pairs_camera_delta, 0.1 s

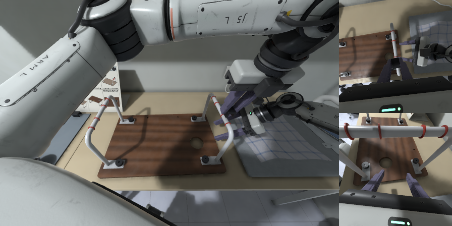R 226 80 532, -65 42 63, 23 -68 69, 80. L 196 -12 368, -2 49 87, 100 -2 3, 27. Base. Head 22 45. Camera 502, 0 -71 -70

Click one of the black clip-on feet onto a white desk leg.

R: position x=+0 y=+0 z=+0 | L: position x=+4 y=+12 z=+9 rotation rx=+0.0 ry=+0.4 rz=-0.4 grip=-27 | base forward=+0 left=+0 turn_left=+0.0 | head pan=-0.1 tilt=+0.0
